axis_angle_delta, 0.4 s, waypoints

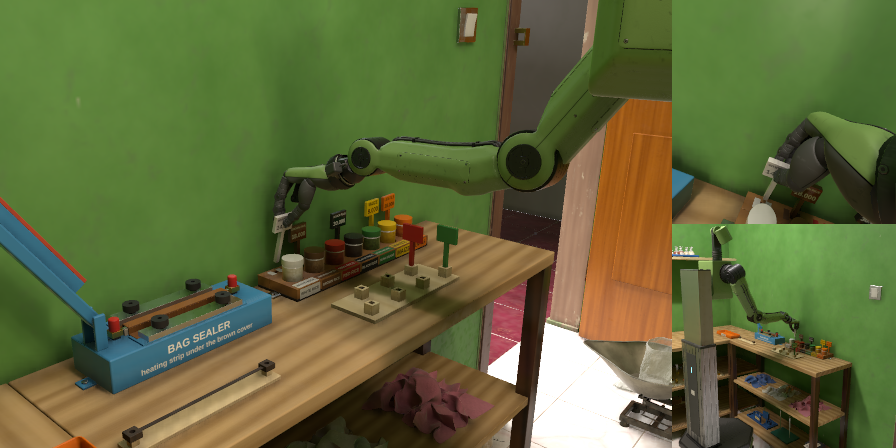R 703 -72 944, 37 23 -90, 93 -14 35, 4, tips 15 36 124, 23 54 126, 6 55 125, -10 43 56. Base. Camera -103 839 1320, 57 -76 -30, -80 -60 1

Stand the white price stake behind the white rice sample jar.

position: 0.0 0.0 -0.4; gripper: 0.0; thumb: 0.1 1.1 -0.3; index: -0.1 -0.5 -0.2; middle: 0.0 -0.5 -0.2; ring: 0.0 0.0 0.0
base: 0.0 0.0 -0.1
